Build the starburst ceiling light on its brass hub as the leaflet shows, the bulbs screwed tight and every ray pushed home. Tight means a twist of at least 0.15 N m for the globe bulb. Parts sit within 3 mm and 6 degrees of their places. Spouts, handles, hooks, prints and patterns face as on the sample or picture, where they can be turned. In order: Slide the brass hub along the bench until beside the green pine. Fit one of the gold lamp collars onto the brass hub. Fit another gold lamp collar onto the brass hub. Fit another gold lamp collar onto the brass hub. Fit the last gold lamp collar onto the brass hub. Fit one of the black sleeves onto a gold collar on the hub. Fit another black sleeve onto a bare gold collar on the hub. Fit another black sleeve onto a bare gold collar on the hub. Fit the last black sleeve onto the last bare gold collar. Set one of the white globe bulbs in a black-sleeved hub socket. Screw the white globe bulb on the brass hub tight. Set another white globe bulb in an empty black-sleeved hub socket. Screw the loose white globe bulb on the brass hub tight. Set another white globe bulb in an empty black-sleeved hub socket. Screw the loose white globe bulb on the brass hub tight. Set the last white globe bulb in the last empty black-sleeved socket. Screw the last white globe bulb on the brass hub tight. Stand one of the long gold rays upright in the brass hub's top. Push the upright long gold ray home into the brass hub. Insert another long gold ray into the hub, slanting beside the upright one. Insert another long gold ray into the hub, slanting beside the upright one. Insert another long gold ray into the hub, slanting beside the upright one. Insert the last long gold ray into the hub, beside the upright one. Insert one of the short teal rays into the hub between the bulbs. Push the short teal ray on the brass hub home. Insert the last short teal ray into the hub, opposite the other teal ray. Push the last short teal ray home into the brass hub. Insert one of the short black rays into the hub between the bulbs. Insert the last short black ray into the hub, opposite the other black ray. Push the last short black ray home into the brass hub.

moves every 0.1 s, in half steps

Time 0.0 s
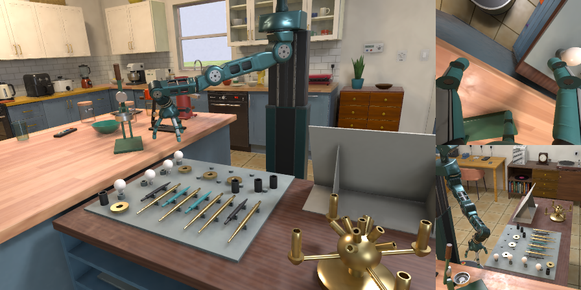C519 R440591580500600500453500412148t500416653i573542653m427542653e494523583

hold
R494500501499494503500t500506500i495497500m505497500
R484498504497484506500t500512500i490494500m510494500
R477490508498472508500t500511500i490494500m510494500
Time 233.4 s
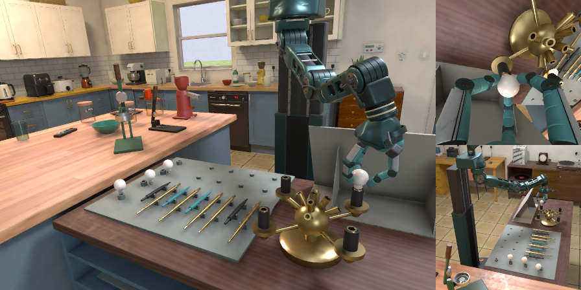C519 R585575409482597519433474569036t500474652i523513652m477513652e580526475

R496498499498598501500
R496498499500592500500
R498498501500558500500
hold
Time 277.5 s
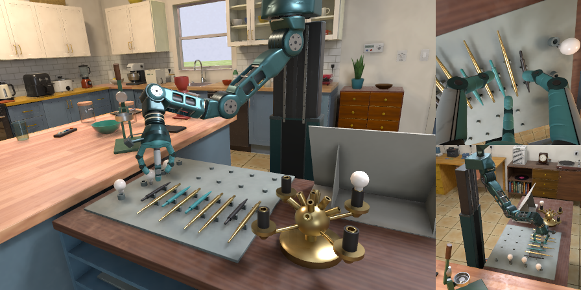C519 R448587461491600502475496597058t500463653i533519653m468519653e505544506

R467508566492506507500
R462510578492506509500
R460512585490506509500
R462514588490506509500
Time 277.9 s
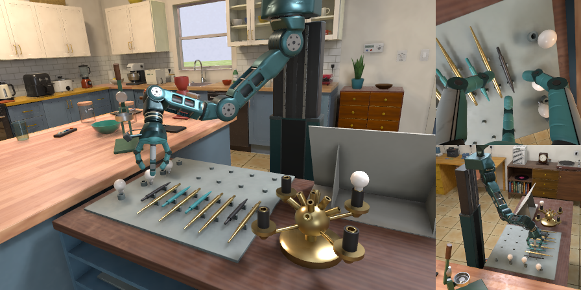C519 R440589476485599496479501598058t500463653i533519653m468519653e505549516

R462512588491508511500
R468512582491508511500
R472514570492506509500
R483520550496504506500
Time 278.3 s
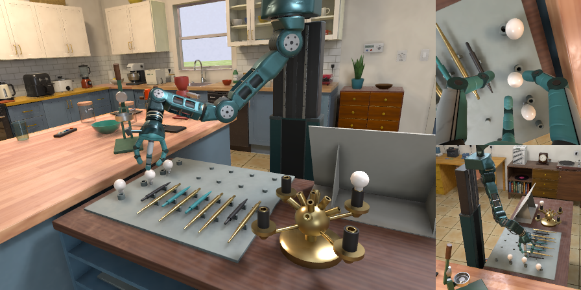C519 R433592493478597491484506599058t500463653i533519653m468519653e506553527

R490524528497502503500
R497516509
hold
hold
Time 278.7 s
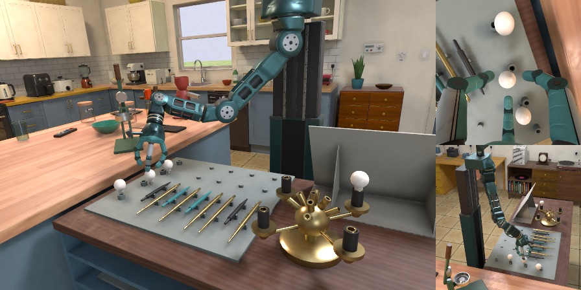C519 R431595497476597489485507599058t500463653i533519653m468519653e506554529

R500500500
R501502502
R501506502
R500514500
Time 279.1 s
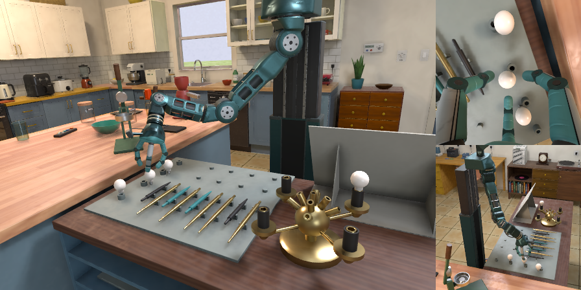C519 R431596497476597489485507599058t500463653i533519653m468519653e507554529

R500522500500502500500
R502526499
R502528499
R500526500
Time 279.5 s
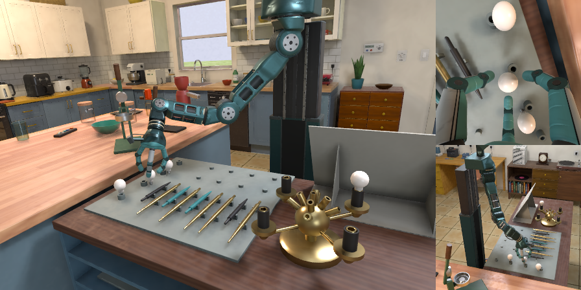C519 R432601497476597490486507599058t500463653i533519653m468519653e508555529

R500520500
R500516500
hold
hold
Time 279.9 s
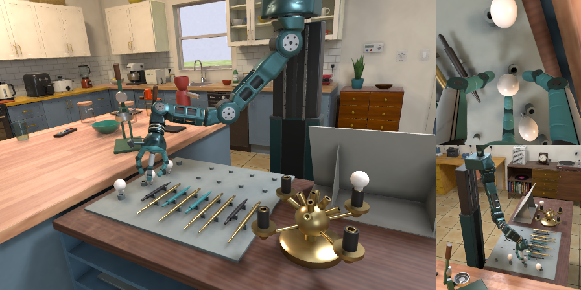C519 R431604497476597490486507599058t500463653i533519653m468519653e508555529

hold
Rt500506500i496497500m505497500
hold
Rt500506500i496497500m505497500
Rt500506500i496497500m505497500
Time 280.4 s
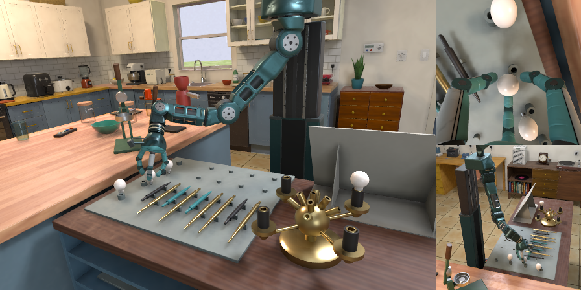C519 R431604497476597490486507599047t500469653i528516652m473516653e508555529

Rt500506500i496497500m505497500
Rt500506500i496497500m505497500
Rt500506500i496497500m505497500
Rt500503499i497498499m503498499
Rt500506497i492495497m509495496
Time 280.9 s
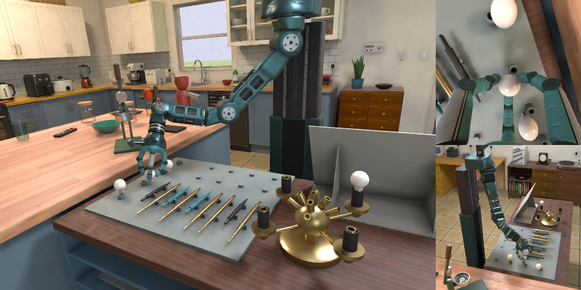C519 R431604497476597490485507599038t500475653i525515653m477514653e508555529

Rt500510495i487492494m514492493
Rt500511495i486492494m515492493
R500500500500498500500i486492494
hold
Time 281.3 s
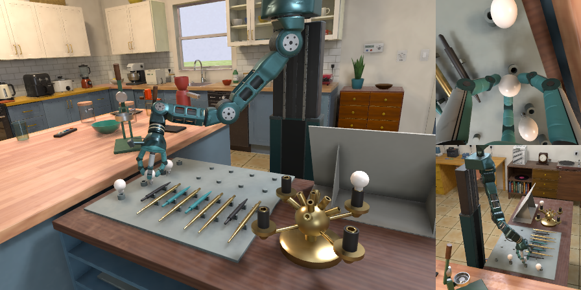C519 R431604497476597490485507599036t500476652i524514652m478513652e508555529

R500496500
R500484500500502500500
R501468497
R508450491500500500500
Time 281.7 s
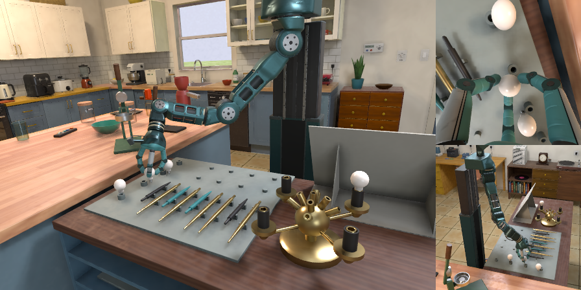C519 R431601497476597490486507599036t500476652i524514652m478513652e508555529

R517438480500496500500
R536444455502490499500
R554458432501486497500
R567472421501484497500
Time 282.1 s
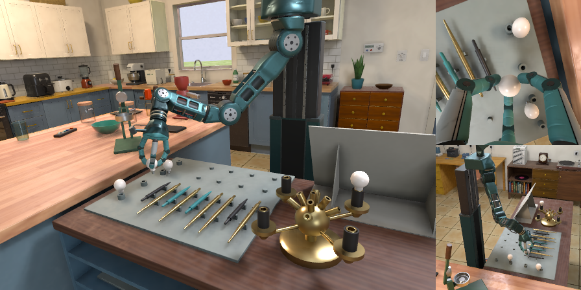C519 R438590488477597489479506598036t500476652i524514652m478513652e509556525

R570480418501484497500
R572482418501484497500
R572482418499484498500
R571482420499484498500
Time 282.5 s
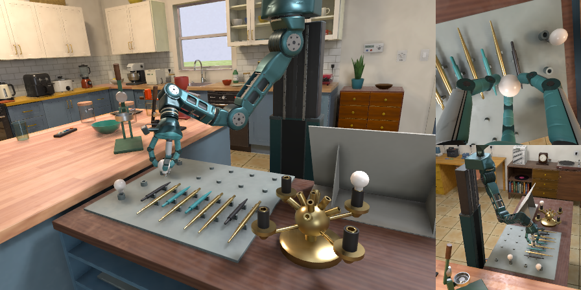C519 R453585471479597487468506595036t500476652i524514652m478513652e515559517

R571480420499484498500
R571480420499484498500
R571482420499482498500
R573482419499482498500
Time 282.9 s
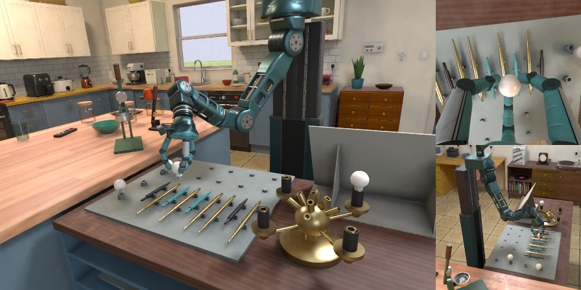C519 R468581454482597485457506590036t500476652i524514652m478513652e520559508

R575482421499484498500
R576482423500484500500
R576484425500484500500
R576484425499484498500
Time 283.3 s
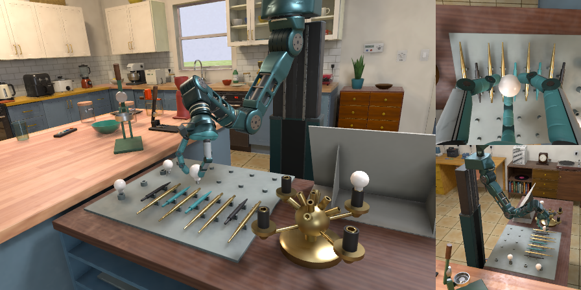C519 R485578437484597483447506584036t500476652i524514652m478513652e525558499

R574482423499484498500
R574482425500484500500
R576482425498484501500
R578480424497484499500
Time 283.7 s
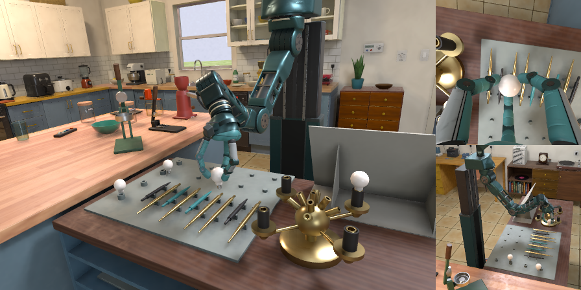C519 R501574421486597481437506578036t500476652i524514652m478513652e531555489

R579480426499484498500
R579480428500484500500
R579482428498484501500
R580482430498484501500
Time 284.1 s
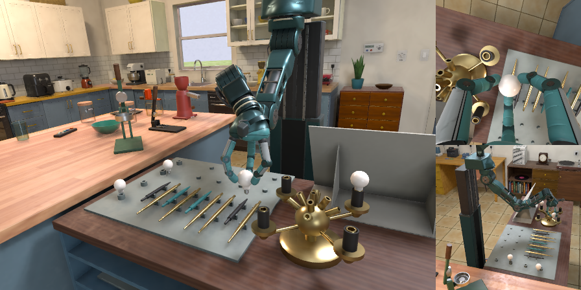C519 R518570405489597480429506570036t500476652i524514652m478513652e537549479

R580482430497484499500
R582484429497484499500
R583484431498484501500
R583482431498484501500
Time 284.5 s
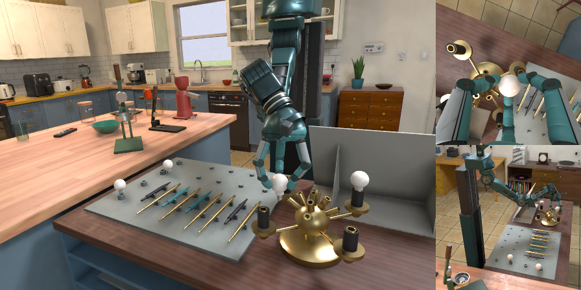C519 R535567390491597478421507561036t500476652i524514652m478513652e545542470

R583482431498484501500
R583482433498486501500
R584484437496486501500
R579496445496486501500
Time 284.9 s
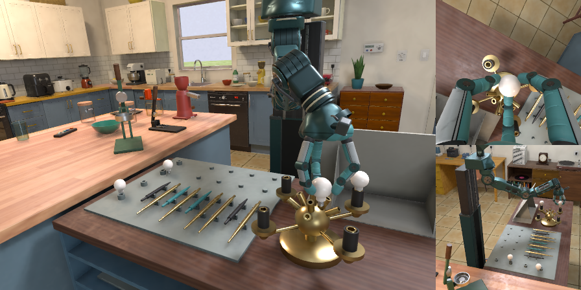C519 R553563376493597477415506552036t500476652i524514652m478513652e553529460

R569512452496488501500i486492494m514493494
R543528471498492501500m514493494
R519534487m515493494
R502526499m515493494
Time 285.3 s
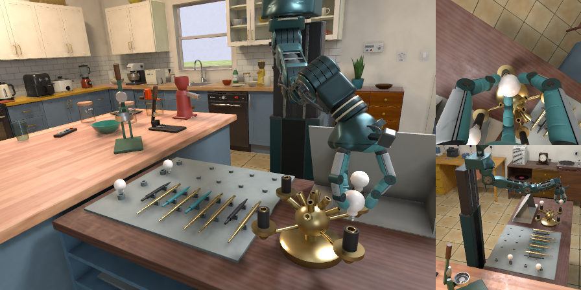C519 R563568369494597475412506547036t500476652i524514652m478513652e558522457

Rm515493494
Rm515493494
Rm515493494
Rm515493494
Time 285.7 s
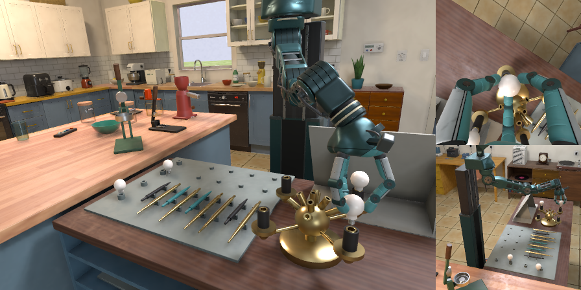C519 R563569369494597475412507547036t500476652i524514652m478513652e558523457

R502506499m515493494
R504512499502500499500m515493494
R504516499m515493494
R502514499m515493494
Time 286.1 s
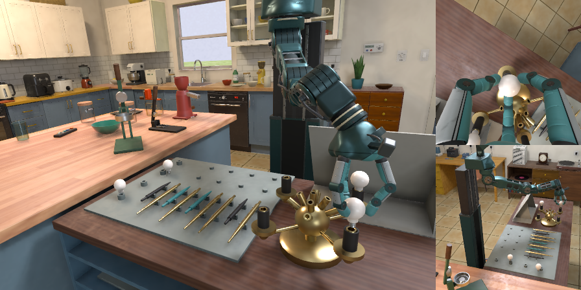C519 R563571369494597476412506547036t500476652i524514652m478513652e558522457

R501514502m515493494
R500512500t500510496m515493493
R500508500m515493494
Rm515493494
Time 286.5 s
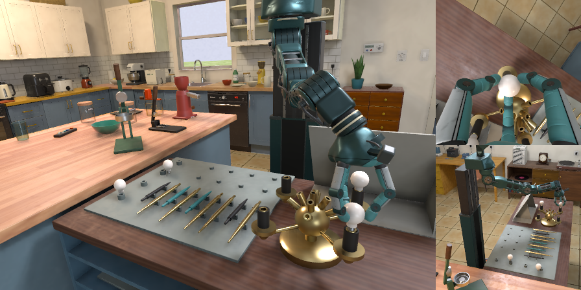C519 R563574369494597476412506547036t500475652i524514652m478513652e558523457

Rm515493493
Rm515494493
R500500500502506499500m515494493
R502502499502534499500m515494494
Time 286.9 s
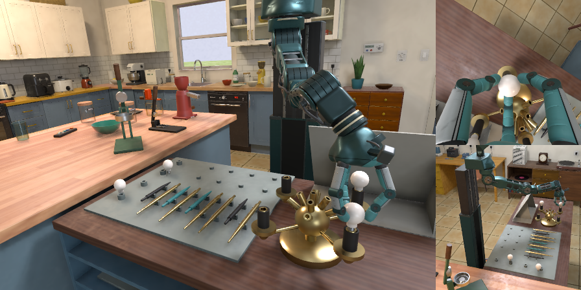C519 R563574369493597477414506550036t500475652i524514652m478513652e559523457

R504502499500566500500m515494494
R504502499500584500500m515493494
R503502497499586498500m515494494
R503502497499586498500m514494494
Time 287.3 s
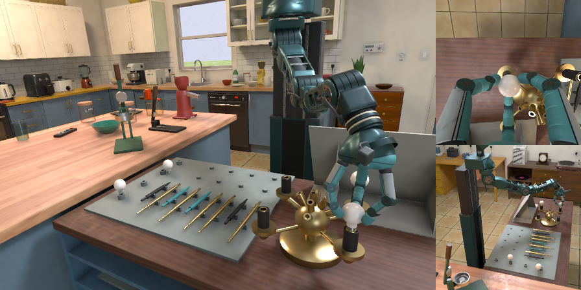C519 R563574369482597484456506589036t500475652i524514652m478513652e566529459

R501500497498582501500m515494494
R501500497498552501500m514494494
R501500497500520500500m515494494
R502500499500504500500m515494494
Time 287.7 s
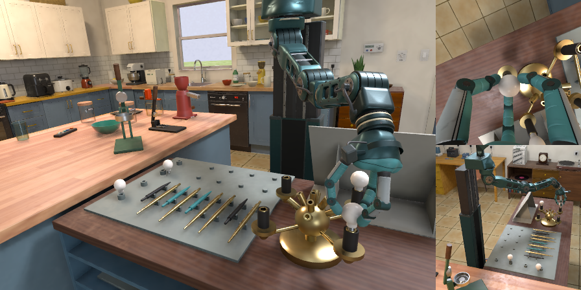C519 R563574369478597491485506599036t500475652i524514652m478513652e571525457

Rm515494494
Rm515493494
Rt500508498i490494496m511495496
Rt500503499i496498499m504498499
R500500500t500499500i501500500m499500500
Rt500499500m499501500
Rt500498500i501501500m499501500
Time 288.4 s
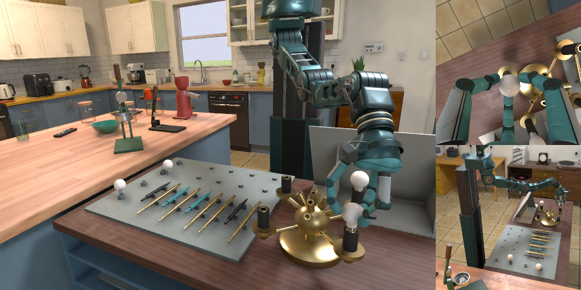C519 R563574369477597490485506599040t500474653i526515652m476514653e571525457

Rt500498500i502501500m498501500
R500500500501494502500t500494500i505503500m495503500
R499500503507458508500t500493500i505503500m495503500
R497498505511418515500i503502500
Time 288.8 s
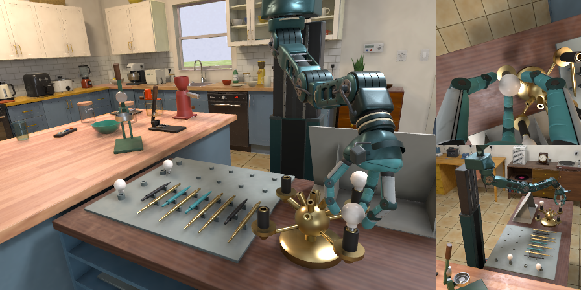C519 R564574369475596489466502594051t500467653i531518652m472516653e570525457

R497498503511398520500i501500500m498501500
R497498503507394521500
R499500503502392520500
R499500503498392520500
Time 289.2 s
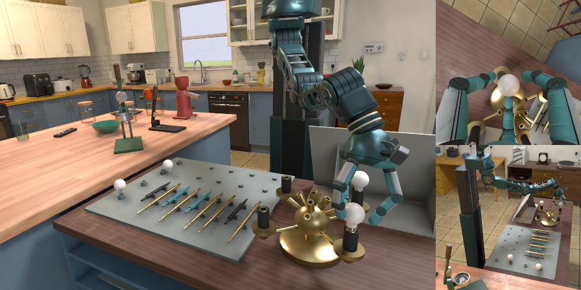C519 R563574369475593473410489543053t500466653i531518652m470517653e565527458

R497500503493392517500
R495500504490394516500
R494500502488400514500
R496500501487406513500
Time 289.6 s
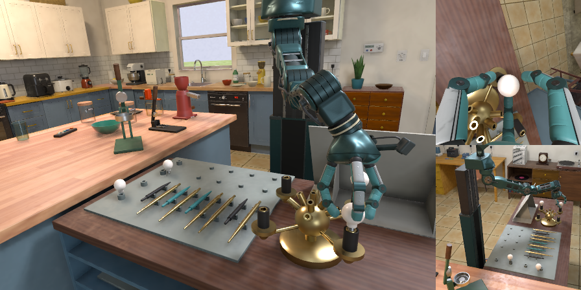C519 R563574369490589455404479480053t500466653i531518652m470517653e559524457

R496500501492432507500
R498498501496468501500
hold
hold
Rt500501500m501499500
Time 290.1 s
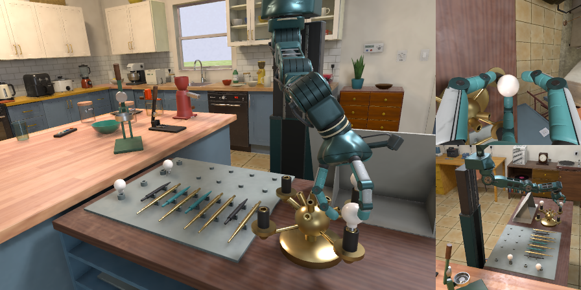C519 R563574369503587450415476453053t500466653i531518652m470517653e556517455

Rt500506500i496498500m505497500
hold
Rt500506500i496498500m505497500
Rt500506500i496498500m505497500
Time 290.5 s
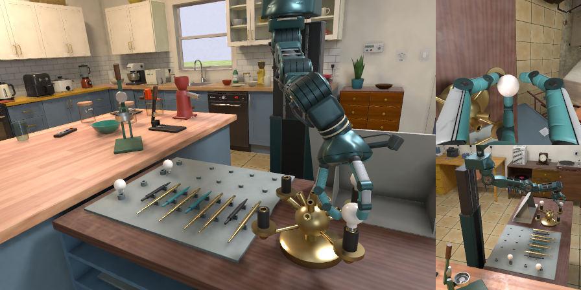C519 R563574369502587450415476453042t500472653i527516652m475514653e556516455

Rt500506500i496498500m505497500
Rt500500499i496498500m501500499
Ri496498500
R499500498501504502500t500503499i499500500m503498499
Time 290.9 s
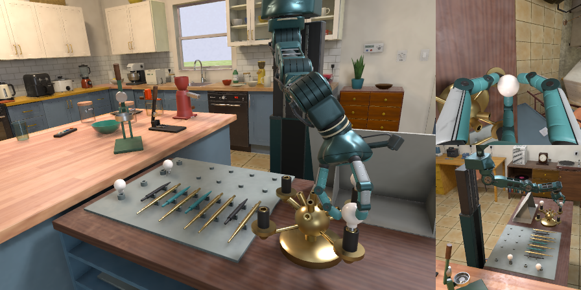C519 R563574369502587450415475454039t500472653i523514653m475514653e556517455

R502500499501524502500t500509498i496497498m509495497
R504500501500546500500t500512496i492495496m513492495
R504500501499560498500t500512496i490494496m513492495
R506500498500572500500t500510496i491495496m512493495
